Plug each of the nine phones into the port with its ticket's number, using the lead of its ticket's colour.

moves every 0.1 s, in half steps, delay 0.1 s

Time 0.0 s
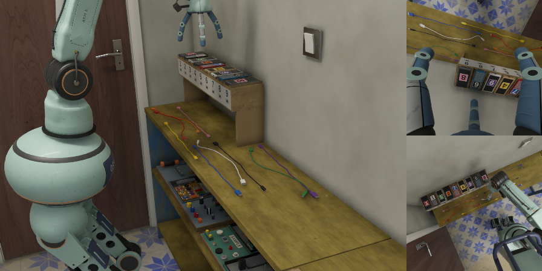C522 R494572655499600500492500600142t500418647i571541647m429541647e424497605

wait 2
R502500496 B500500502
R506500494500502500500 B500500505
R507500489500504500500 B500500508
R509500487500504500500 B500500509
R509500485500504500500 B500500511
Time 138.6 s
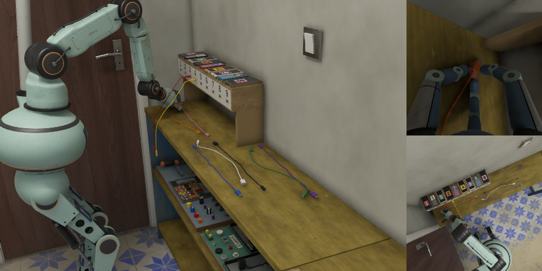C522 R460671775541556572589458481025t500480647i518510646m482510647e421550714

R502504504t500505500i496498500m504497500
R505506508
R504506506t500505500i496498500m504497500
R502504502t500505500i496498500m505497500
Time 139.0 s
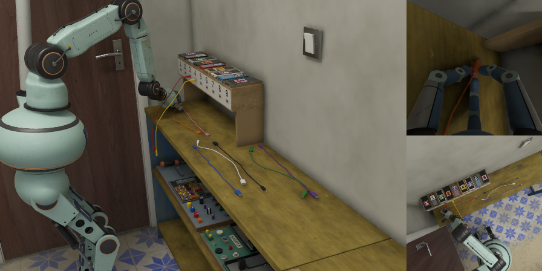C522 R460672776541556572589458481016t500484647i514508646m486508647e421552714

R500504500t500505500i496498500
R500506500t500505500i496498500m504497500
Rt500505500i496497500m504497500
Rt500505500i496497500m499500500
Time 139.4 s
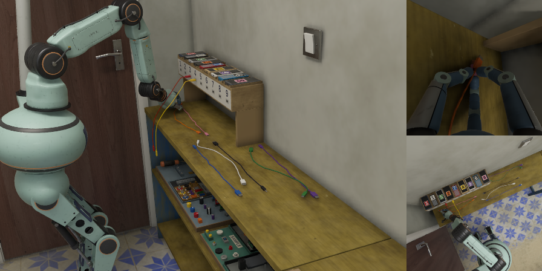C522 R460673776541556572589458481005t500490647i510506647m491506647e422552714

Rt500506500i495497500m499500500
Rt500506500i495498500
Rt500507499i499500499
Rt500505497i495496497m504496498
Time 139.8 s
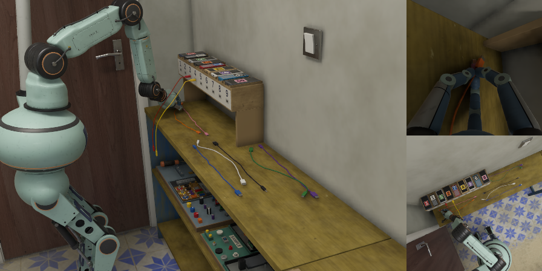C522 R460673776541556572589458481003t500494648i508506648m491508647e422552714

Rt500507496i492494496m507493497
hold
Ri492495496m506494497
Rt500509495i491494494m508494495
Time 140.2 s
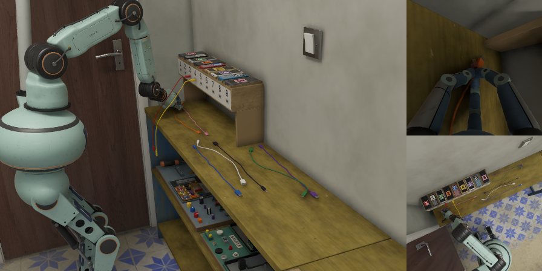C522 R460672776541556572589458481000t500494648i507505648m492506647e422552714

R500500500
R500498500
R500494500t500508496m507494496
R500486500
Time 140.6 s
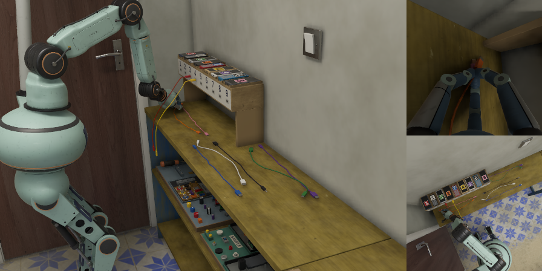C522 R460672776541556572589458481000t500495648i506504647m493506646e422552714

R500474500
R500464500t500509496i491494495
R500458500
R500458500
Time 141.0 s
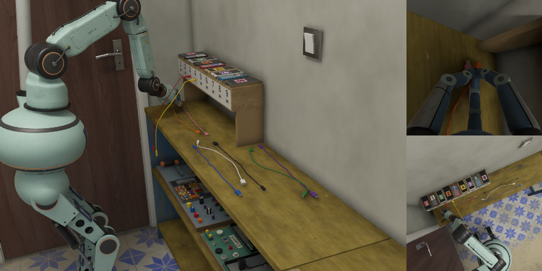C522 R460665776541556572589458481000t500495648i505504647m493506647e420545712

R500472500
hold
hold
hold
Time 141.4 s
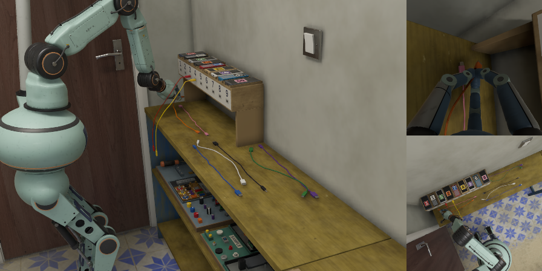C522 R460661776541556572589458481000t500495648i505504647m493506647e418542711

hold
R498498496
R495496492
R493492486
R489488479
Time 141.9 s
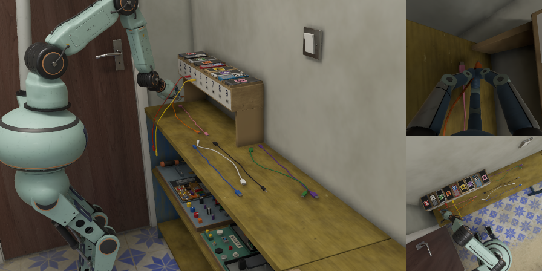C522 R460661774541556572589458481000t500495648i505504647m493506647e418541711

R484484471
R480480467
R477478459
R475474454
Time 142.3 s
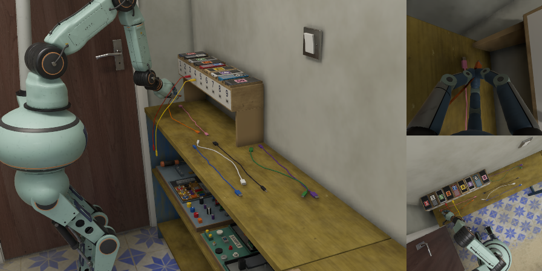C522 R456657768541556572589458481000t500495648i505504647m493506647e417536707

R473472450
R468470448
R470470448
R475470450t500510494i490493493m509492494
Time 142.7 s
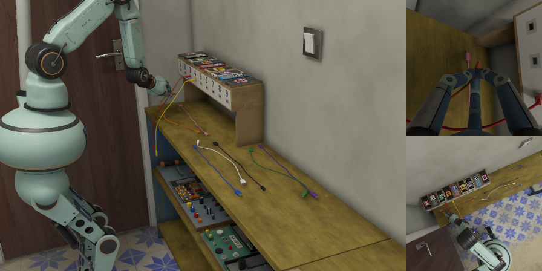C522 R450651757541556572589458481000t500495648i505504647m493506647e415528701

R481468457t500511493i488492492m511491493
R488464465t500510495i490493494m509493495
R494462472498502496500t500509496i492494495m507494496
R499462478496504494500
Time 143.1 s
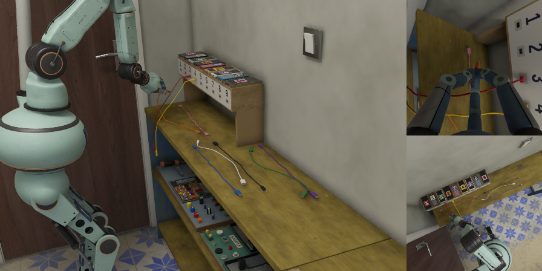C522 R446643748542556572589458481000t500495648i505504647m494506646e412520695

R501460486495506490500
R503458492493510488500
R506456500491512487500
R504454504491512485500
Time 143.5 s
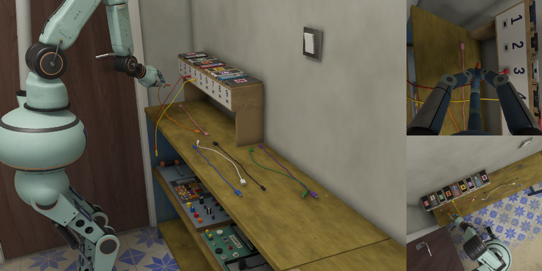C522 R447634745550555567584451478000t500495648i505505647m493506647e404512692

R502454504489514483500
R498454502489516481500
R496454500489516483500
R496454500489518485500
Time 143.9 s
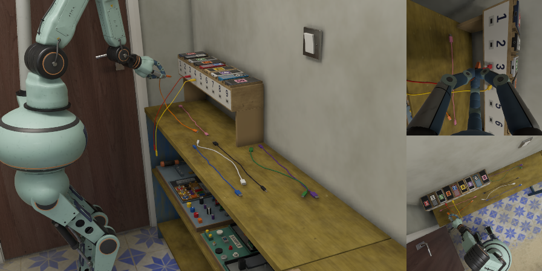C522 R447624745563553556574438475000t500495648i505505647m493506647e393506691

R496454500489518487500
R496456502491518489500
R498456502493520490500
R498454500494520494500
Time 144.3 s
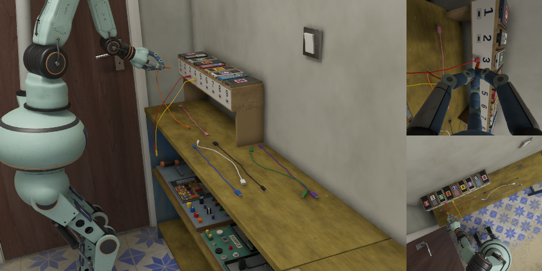C522 R447614745575550544565430470000t500495648i505505647m493506647e384501688

R496456500494520498500
R496456500496522500500
R498456500498522502500
R498454500500522504500
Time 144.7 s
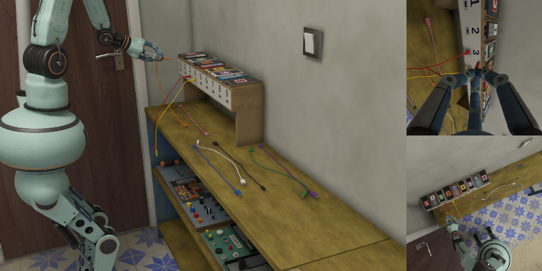C522 R446605745581551530559428464000t500495648i505505647m493506647e378498683

R498454500503522508500
R498456500503522512500
R498454500505522516500
R498454498509522517500
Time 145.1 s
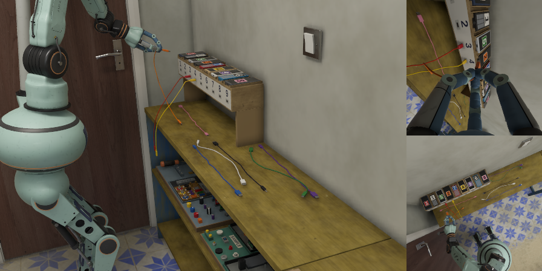C522 R446595745581556517557432453000t500495648i505505647m493506647e374495677

R500454498511520519500
R500454498511520521500
R500456498514518523500
R500456498518518525500
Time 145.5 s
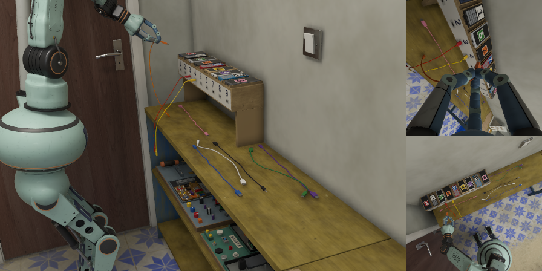C522 R445585745574566511558446439000t500495648i505505647m493506647e370493670

R500454498520516525500
R498454498520514525500
R498454498520512525500
R498454498520510523500
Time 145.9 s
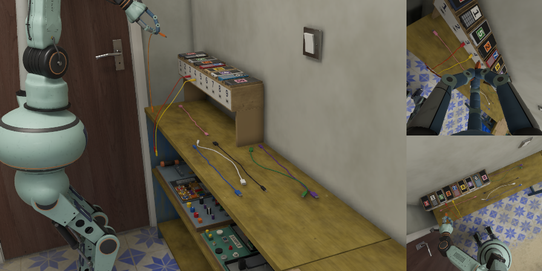C522 R445575744562577514559466426000t500495648i505505647m493506647e368492664

R498458498517508519500
R496464496515506517500
R496472496513504513500
R498478496511504509500
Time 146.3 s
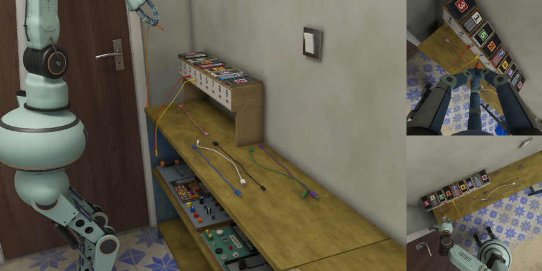C522 R444567744552583521558484420000t500495648i505505647m493506647e365491660

R498484498506502506500
R498488498504500504500
R498492500
hold
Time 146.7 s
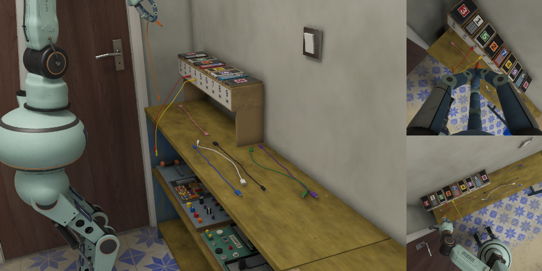C522 R443564744548584524557490419000t500495648i505505647m493506647e364491658

hold
hold
hold
B496500500
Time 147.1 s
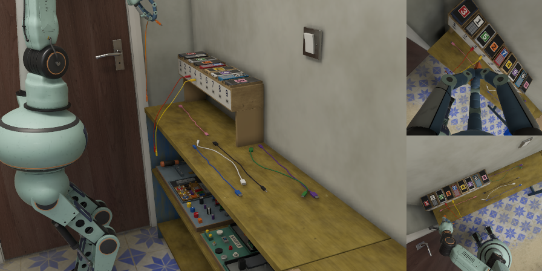C522 R443563744548584524557490419000t500495648i505505647m493506647e364491658

B485501500
B470502500
B455503500
B446504499
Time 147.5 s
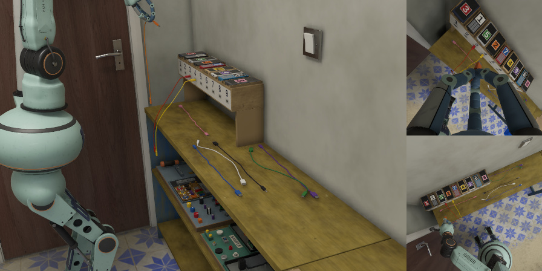C522 R436564741548584524557491419000t500495648i505505647m493506647e353491654

B443505499
B446505499
B453504500
B466502500
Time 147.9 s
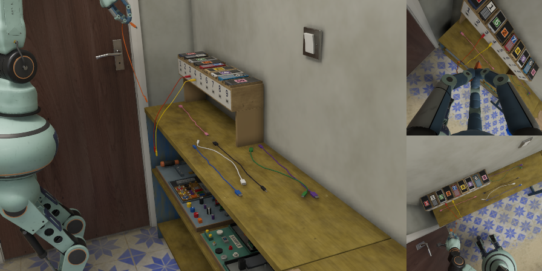C522 R413563732549584524557490419000t500495648i505505647m493506647e331491646

B481501500
hold
hold
hold
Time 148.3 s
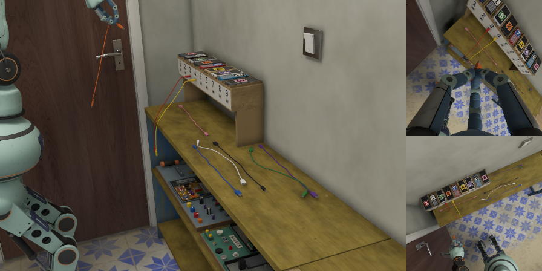C522 R406563729549584524557490419000t500495648i505505647m493506647e327491644

hold
hold
hold
hold
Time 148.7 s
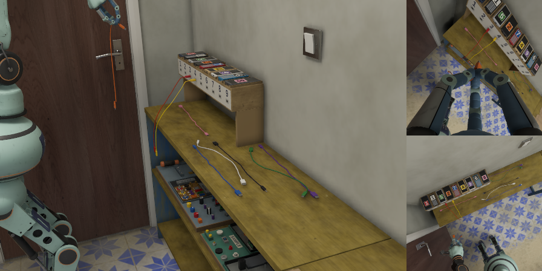C522 R407563729549584524557490419000t500495648i505505647m493506647e327491644

hold
R502500506
R509502513
R516504525
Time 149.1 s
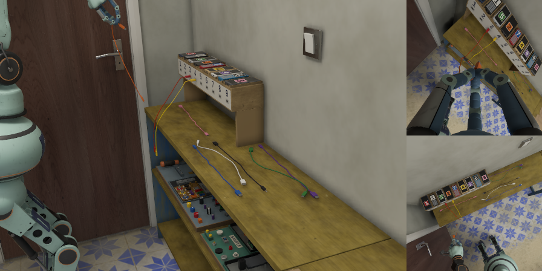C522 R407563730549584524557490419000t500495648i505505647m493506647e328491646

R522504537
R529504546
R534506554
R536510560498502496500
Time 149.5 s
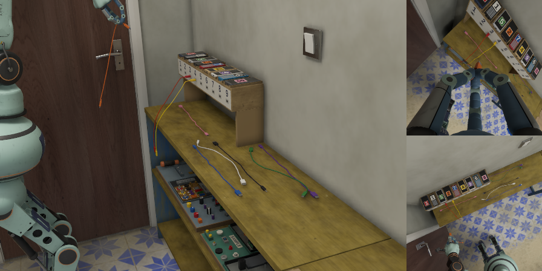C522 R412564739548584524557490419000t500495648i505505647m493506647e334493655

R536514560498504494500
R532520556497506492500t500509495i491493494m508493495
R525522546495508490500t500511494i489492493m510492494
R518526535493508486500t500509495i491493494m508493495
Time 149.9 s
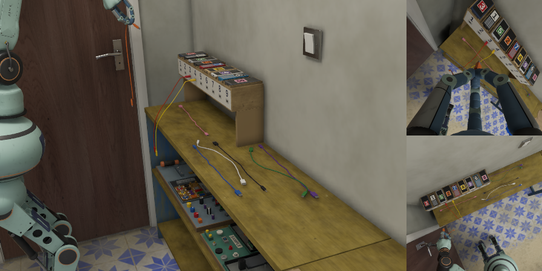C522 R420568751552583520554486417000t500495648i505505647m493506647e342497667

R514532527493510482500i492494495m507494495
R507536516493510478500
R501538508492510476500
R496538502494508474500
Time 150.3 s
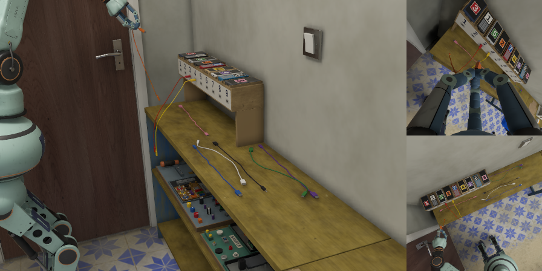C522 R423575755564576511545474415000t500495648i505505647m493506647e344501675

R494542500496506472500
R496542500498504472500
R496542500500502474500
R496542500502498474500
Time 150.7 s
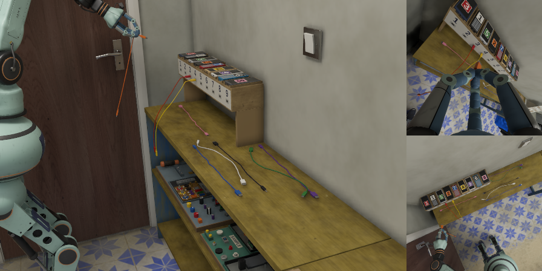C522 R422584755578562506535464414000t500495648i505505647m493506647e344503681

R496542498504496476500
R498540498507494478500
R498540498509490479500
R498540498511488481500
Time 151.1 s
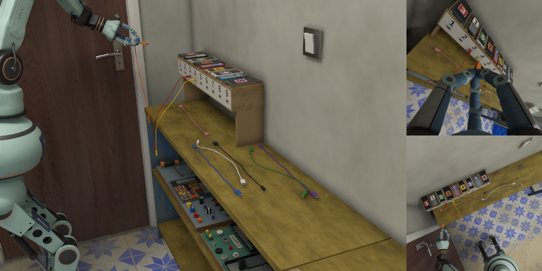C522 R422592755588547511532461414000t500495648i504505647m493506646e345506686

R498542498513486485500
R500542500515486489500
R502544500517486491500
R510544501516486493500
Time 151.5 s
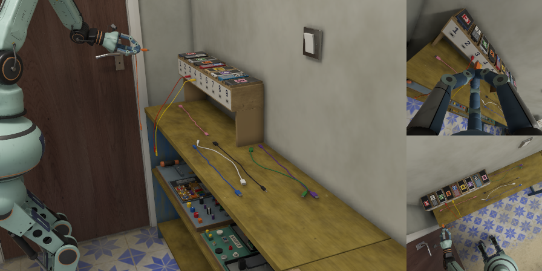C522 R422601755590536524536466413000t500494648i505504647m492506646e348510690

R518546505514486497500
R527548508512488499500
R533552512510492499500
R541554515506494500500
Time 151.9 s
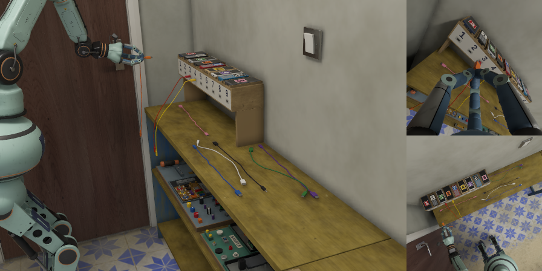C522 R426611757588530536544474414000t500494648i504504647m492506646e356517696

R549554519504496500500
R555552520i491493495m509493495
R555548520t500511494i490492493m511492494
R555544520t500513493i488492492m512492493
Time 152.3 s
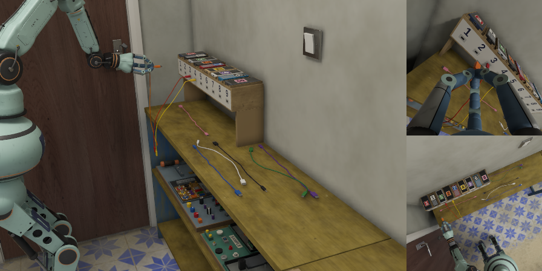C522 R437623761588529538545476414000t500494648i504504647m492506646e364528701

R553538519t500514492i487491490m514491491
R547530517t500515491i485490489m515490490
R543524517t500517490i484489488m517489489
R537516514t500515492i486491490m514491491
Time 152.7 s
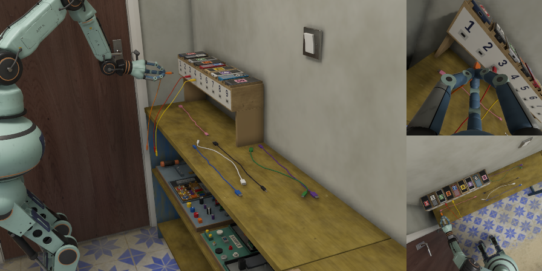C522 R448631765588529538545476414000t500494648i504504647m493505646e371537704

R529510512t500511495i491493494m509494495
R525506508t500510495i493494495m508494496
R518504507
R512502505t500510495
